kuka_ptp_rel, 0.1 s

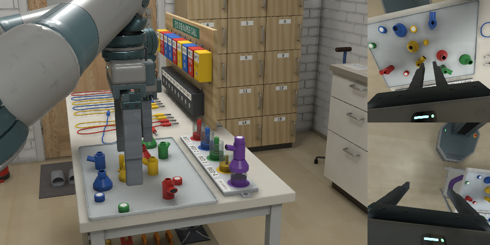R joints 106 66 -82 125 -71 105 -118, 445 -348 251, 0 0 -100, 0 100 0, 128. L joints 102 38 -104 114 -85 80 -105, 548 168 103, 1 0 -100, 0 100 0, 28. Torso joints 638. Base. Camera 379 -1044 540, 21 93 -31, 97 -23 -1

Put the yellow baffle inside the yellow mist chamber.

L: PTP_REL {A1 0.25, A2 0.40, A3 -0.35, A4 3.08, A5 -0.52, A6 -0.40, A7 2.67}
